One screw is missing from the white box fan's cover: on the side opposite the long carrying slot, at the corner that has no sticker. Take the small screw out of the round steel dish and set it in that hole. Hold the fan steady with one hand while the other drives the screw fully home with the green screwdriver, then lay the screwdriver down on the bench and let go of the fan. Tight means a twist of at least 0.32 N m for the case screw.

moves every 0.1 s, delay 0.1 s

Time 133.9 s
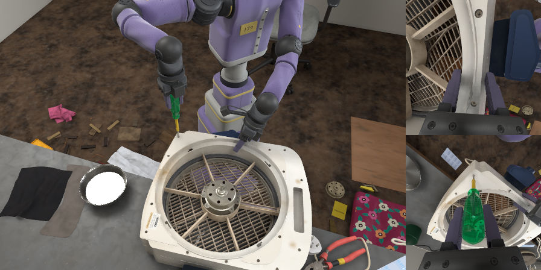C552 R484663401500600500588500547027e451619447 L531707396459590483527530592033e573652455

R502503501500557500500
R502503501500559500500
R502503501499559500500
R502503501499560500500
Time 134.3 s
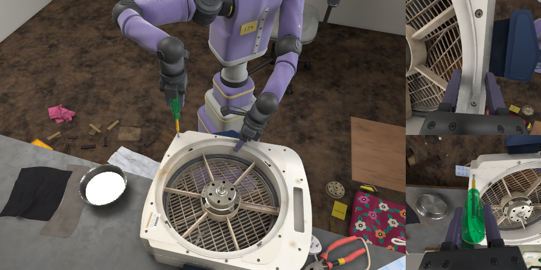C552 R484663401499600501594501466027e452619447 L531707396459590483527530592033e572652455

R502503500499560500500
R501503500499560499500
R501503500499560499500e500504498
R501503500499559500500
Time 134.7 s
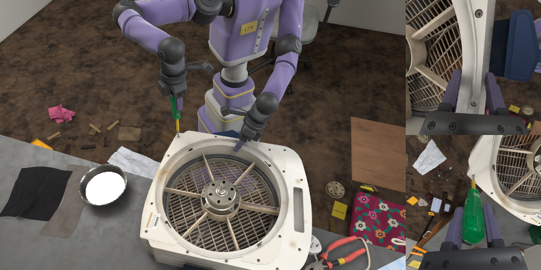C552 R485663401500600501531501405027e452619446 L531707396460590483527530592033e572652455

R501503500499560500500
R501503501499560500500
R502503501499559500500
R502503501499559500500
